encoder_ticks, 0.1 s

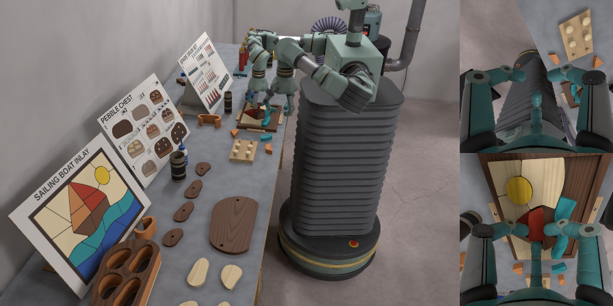R joints 89 17 -85 111 -128 115 100, 418 -16 54, 1 1 -100, -70 71 0, 26, tips 0 -22 133, 19 10 133, -18 10 132. L joints 134 68 -107 116 -113 133 -7, 360 362 224, 0 0 -100, 99 -14 0, 37, tips 0 27 133, 23 -14 133, -23 -13 132. Torso joints 326. Base. Camera 582 1763 981, -2 -83 -55, -100 2 0
3065,2246,1079,3306,594,3361,3190,26,0,-22,133,19,10,133,-18,10,132,3578,2821,834,3373,764,3556,1966,37,0,27,133,23,-14,133,-23,-13,132,326,0,0,2048

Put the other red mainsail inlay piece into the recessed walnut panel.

3055,2248,1084,3308,587,3357,3211,23,0,-20,132,17,8,131,-18,9,132,3578,2821,834,3373,764,3556,1967,38,0,27,133,23,-14,133,-23,-13,132,326,0,0,2048
